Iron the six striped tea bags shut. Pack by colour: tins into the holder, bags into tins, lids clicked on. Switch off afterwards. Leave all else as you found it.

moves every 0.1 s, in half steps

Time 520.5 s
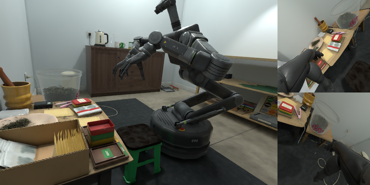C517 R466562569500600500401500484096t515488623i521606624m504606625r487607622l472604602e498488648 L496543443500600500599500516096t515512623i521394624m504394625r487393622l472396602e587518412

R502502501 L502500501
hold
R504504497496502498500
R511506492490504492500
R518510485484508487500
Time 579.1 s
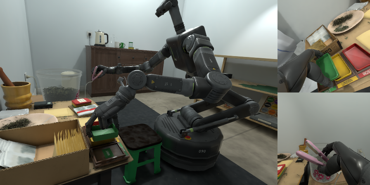C517 R419562545458552426421439502040t515519625i524575625m506573626r490541560l479540555e526547617 L477582371495600503587503550090t515507625i524402625m506401625r490458556l478459551e578537390

L541508426507500513500
L530526450
L515542476501500503500
L505542496
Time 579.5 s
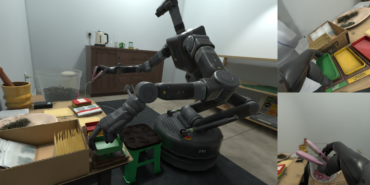C517 R419562545458552426421439502040t515519625i524575625m506573626r490541560l479540555e526547617 L481588362490599505586506550090t515507625i524402625m506401625r490457556l478459551e584535389

L502530501
L503516499
L507508499498500499500
L504506500497500494500
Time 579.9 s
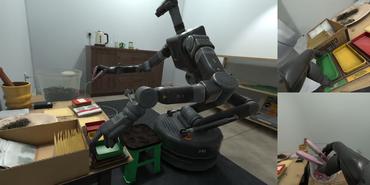C517 R419561545458552426421439502040t515519625i524575625m506573626r490541560l479540555e525547617 L482591362491599504587506550090t515507625i524402625m506401625r490457556l478459551e584536390

L497508501493500487500
L494510503493500487500
L496508503494500490500
L503504504497502494500
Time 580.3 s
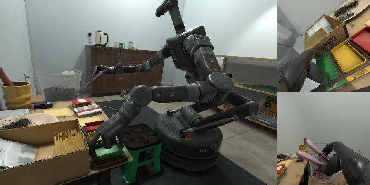C517 R419562545458552426421439502040t515519625i524575625m506573626r490541560l479540555e525547617 L482593362499600500587500550090t515507625i524402625m506401625r490457556l478459551e580537390

L508502507499504497500t501485502i499511501m500508500
L509500505500504500500t500495501i500504501m500503500
Rt501504500m500498499 Lt500501500i500499500m500499500
Lt499501500m500498500
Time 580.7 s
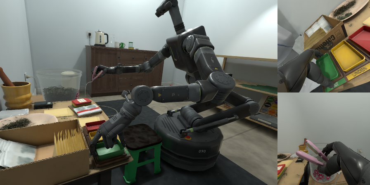C517 R419562545458552426421439502040t515519625i524575625m506572625r490541560l479540555e525547617 L483593363500600500588500548093t516509624i523400625m506400625r490457556l478459551e581536390

Lt499501500i500498500m500498500
Lt499501499i500498500m500498500
L500502500t499502499i500498500m500497500
Li500498500m500497500
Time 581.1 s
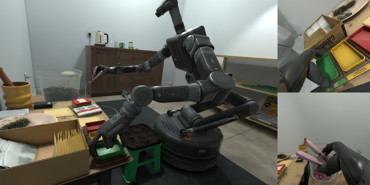C517 R419562545458552426421439502040t515519625i524575625m506572625r490541560l479540555e526547617 L482593363500600500588500548096t514510623i523398625m506397625r490457556l478459551e581536390

Lt500501500i500496500m500497500r500501502l500501503
Lr500502506
Lt501500500i500499500r500501504l501502506
Lr500501503
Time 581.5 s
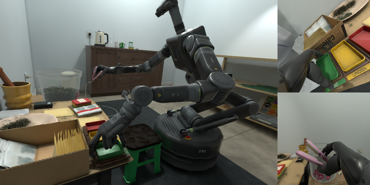C517 R419562545458552426421439502040t515519625i524575625m506572625r490541560l479540555e525547617 L482593363500600500588500548096t515511623i523395625m506395625r490459560l478460556e581536390

Lr500502504l500500503
Ll500500502
Ll500500502
Lr500500502
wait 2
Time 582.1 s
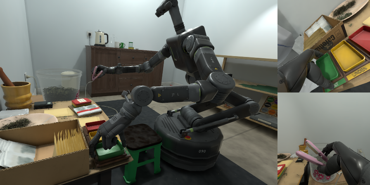C517 R419562545458552426421439502040t515519625i524575625m506572625r490541560l479540555e525547617 L482593363500600500588500548096t515511623i523395624m506395625r491460565l478461559e581536390

Lr500499501
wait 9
L504500502t500501500m500498500
hold
L504500502t500501500
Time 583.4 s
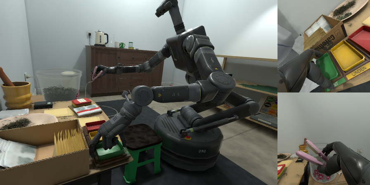C517 R419562545458552426421439502040t515519625i524575625m506572625r490541560l479540555e525547617 L483593363500600500588500548096t515512623i523395624m506394626r491460566l478461559e581536390

hold
Rt499504499m500499500
hold
hold
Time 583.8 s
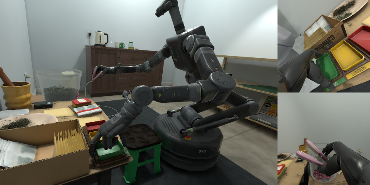C517 R419562545458552426421439502040t515518625i524575625m506573625r490541560l479540555e525547617 L483593363500600500588500548096t515512623i523394624m506393626r491460566l478461559e581536390

L500476500
L501452503
L495434513
L489436528500498500500t500497501i500503501m500503500
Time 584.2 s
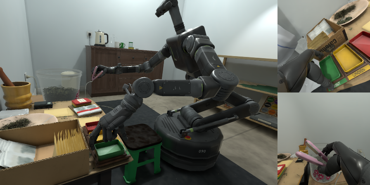C517 R419561545458552426421439502041t514518624i524575625m506573625r490541560l479540555e525547617 L483586364500600500588500548096t515512623i523394624m506393626r491460566l478461559e582533388

L480446553500494500500t500492501i500508501m500509500
L469460577499492502500t500489501i500511501m500512500
Rt501505500 L460478597499492502500t500489501i500512500m500511500
L457484607499492502500t500488500i500510500m500512500
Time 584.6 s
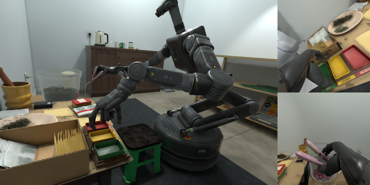C517 R419562545458552426421439502041t514518624i524575625m506573625r490541560l479540555e526547617 L476576379499600499585501552081t515501624i523406626m506405625r491460566l478461559e576535390

L454490612499490502500t500488500i500511500m500512500
L454492612499490502500t500489500i500511500m500512500
L454496612499492502500t500488500i500510500m500512500
L454498612498492504500t500490500i500510500m501507500
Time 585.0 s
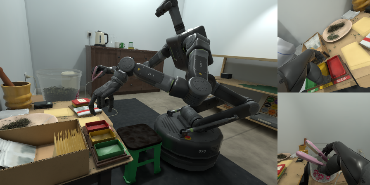C517 R419562545458552426421439502040t515519625i524575625m506573625r490541560l479540555e525547617 L466574402498600498581503558053t515488625i523420626m506420626r491460566l478461559e562545399

L453500614498492504500t500492500i500505500m501505500
L455500610499492502500t500498500i500504500m500504500
L454500612499492502500i500503500m500502500e424518572
L455502610499492502500t500491498i500506499m500506498r499500498l500500499e427512574
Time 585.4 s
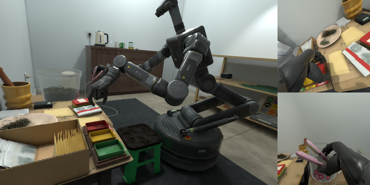C517 R419562545458552426421439502040t515519625i524575625m506573625r490541560l479540555e526547617 L455574426496600497578505563040t515481625i523426626m506426626r491460566l478461559e546552413

L458502605499492502500t500499500i501500500m500501500r499500500l501500500e433508575
L462504598499492502500i500498500e440506576
L463504592499494502500i500497500m500498501r500500501l500500501e446500573
L466506582499494502500e454496566
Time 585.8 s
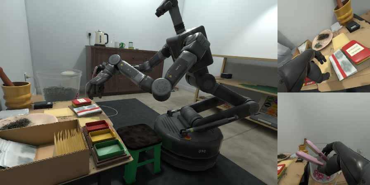C517 R419562545458552426421439502040t515519625i524575625m506573625r490541560l479540555e526547617 L446574447496600496574506567038t515480625i524427625m506427625r490460566l479461559e532553429

L474504563499496502500
L484504541
Rt502504499 L494502519
hold
